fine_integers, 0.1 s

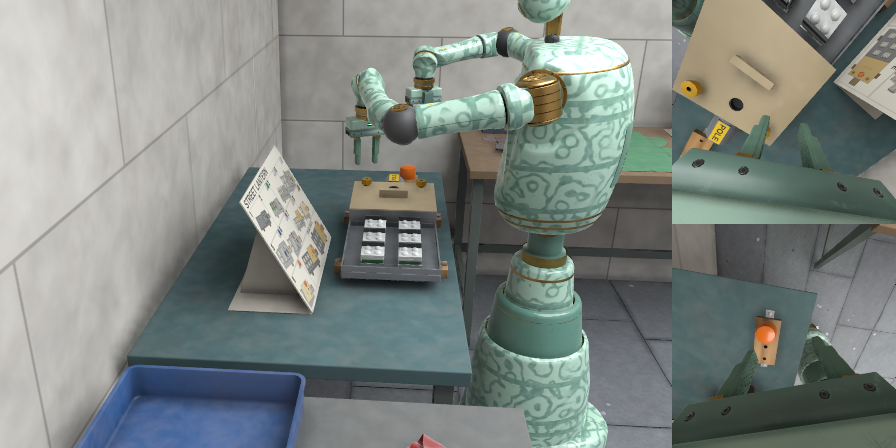R 451 -345 195, 0 1 -100, -79 -61 0, 76. L 501 105 198, 1 0 -100, 78 63 0, 40. Base. Camera -67 1894 792, 32 -86 -39, -94 -35 0
45091,-34494,19477,-28128,13879,24,7600,50082,10480,19841,13509,28270,3,3990,0,0,0

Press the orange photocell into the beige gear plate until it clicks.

46426,-32231,14738,-26925,15971,-89,7600,48759,15420,21800,11682,29181,-69,3990,0,-7,1
